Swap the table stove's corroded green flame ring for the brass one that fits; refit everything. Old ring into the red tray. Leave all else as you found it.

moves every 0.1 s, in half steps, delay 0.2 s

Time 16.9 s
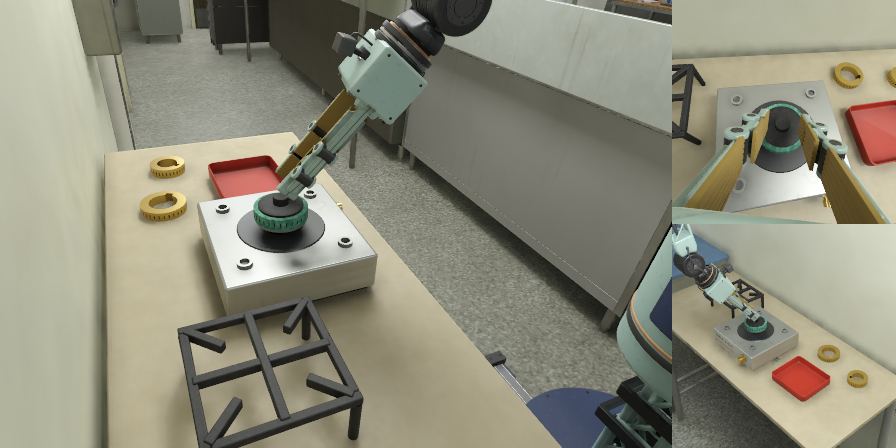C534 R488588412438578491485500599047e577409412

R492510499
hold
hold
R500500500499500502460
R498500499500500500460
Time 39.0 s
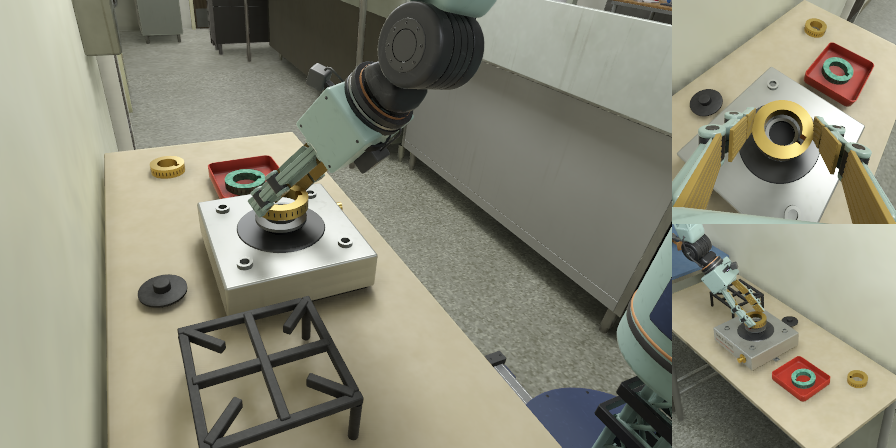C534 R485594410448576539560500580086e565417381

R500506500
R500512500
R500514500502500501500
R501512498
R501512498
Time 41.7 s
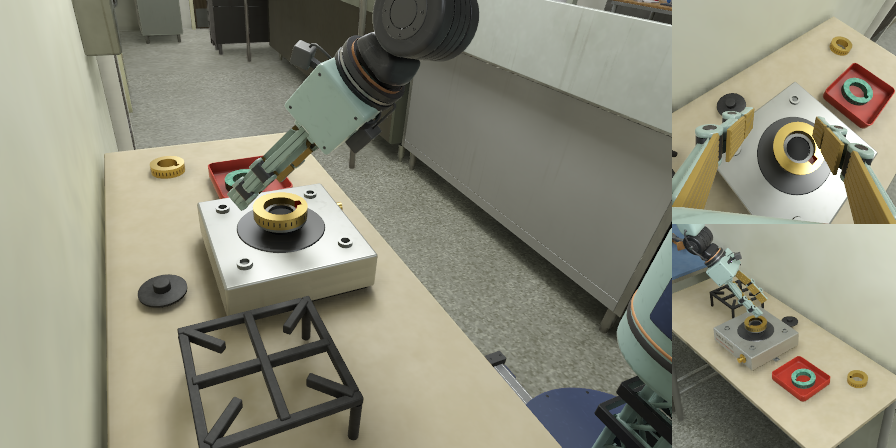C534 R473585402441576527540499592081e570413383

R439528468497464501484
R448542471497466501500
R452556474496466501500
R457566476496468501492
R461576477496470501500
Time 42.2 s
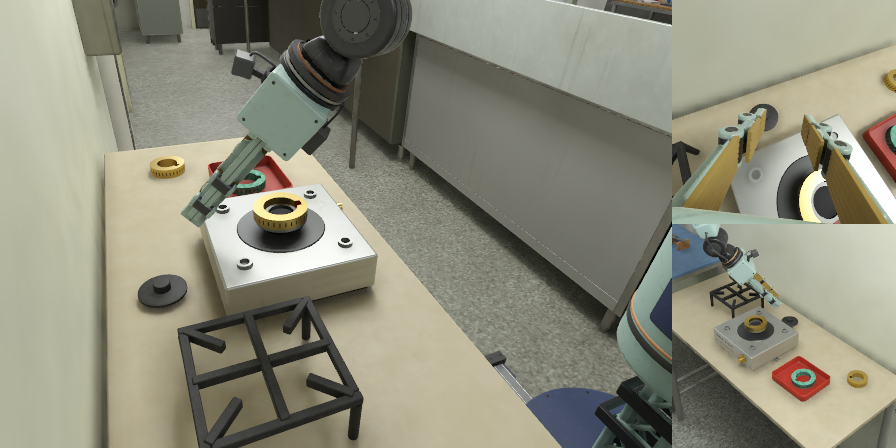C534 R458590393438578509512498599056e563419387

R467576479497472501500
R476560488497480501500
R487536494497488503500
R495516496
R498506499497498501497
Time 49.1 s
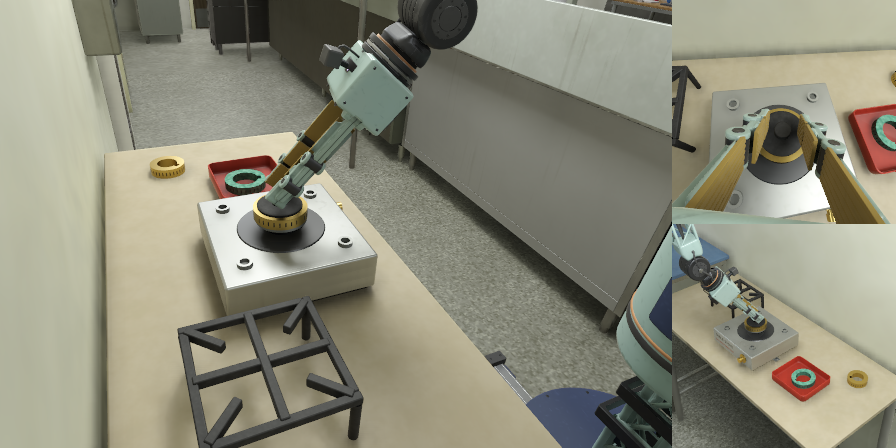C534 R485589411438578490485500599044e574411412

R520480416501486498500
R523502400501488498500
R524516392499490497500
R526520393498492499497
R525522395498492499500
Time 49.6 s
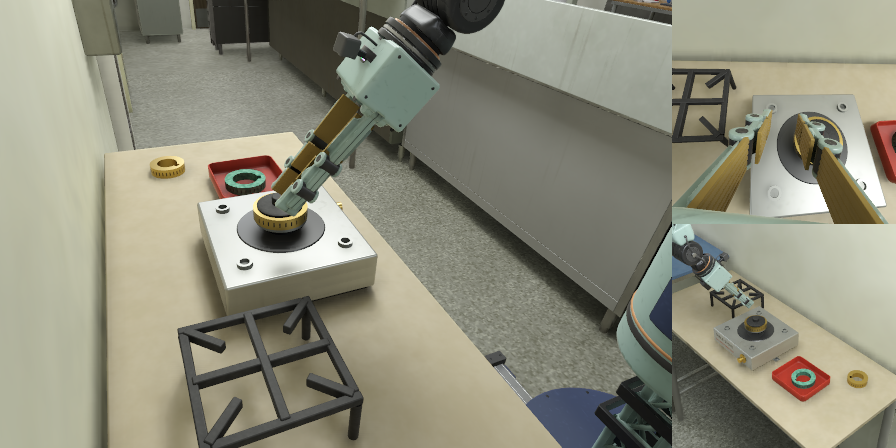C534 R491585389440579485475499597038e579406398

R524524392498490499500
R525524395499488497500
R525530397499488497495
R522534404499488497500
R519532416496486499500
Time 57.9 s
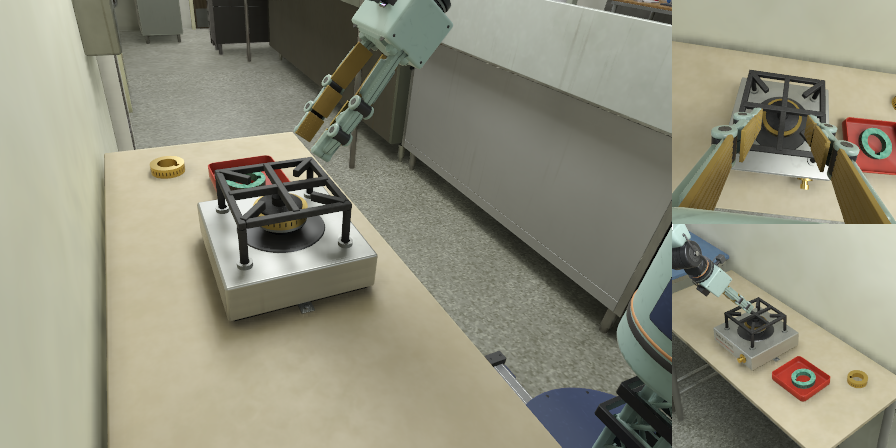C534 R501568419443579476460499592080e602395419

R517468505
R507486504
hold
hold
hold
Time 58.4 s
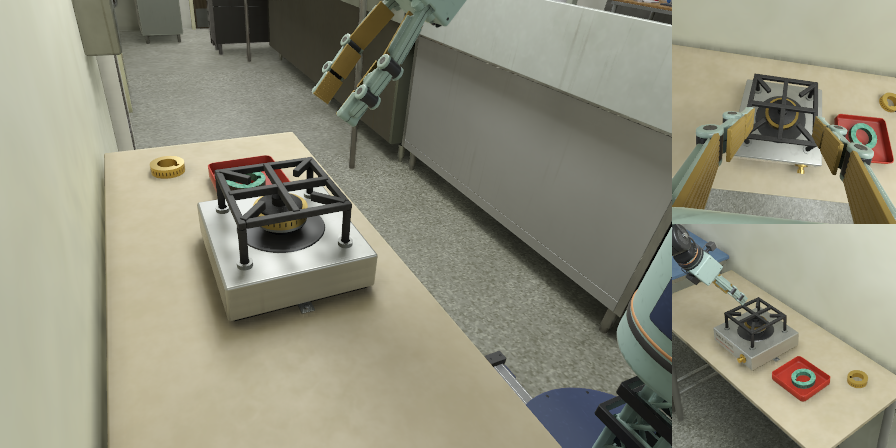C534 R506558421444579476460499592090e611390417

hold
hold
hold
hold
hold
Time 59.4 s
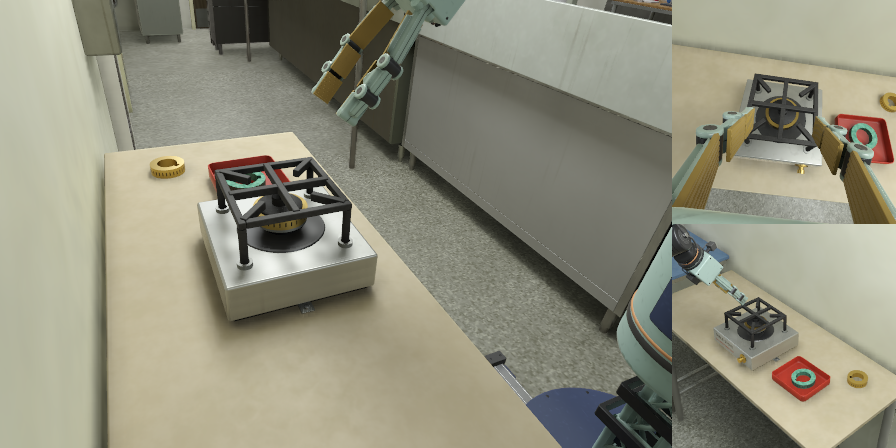C534 R506558421444579476460500592090e611390417

done
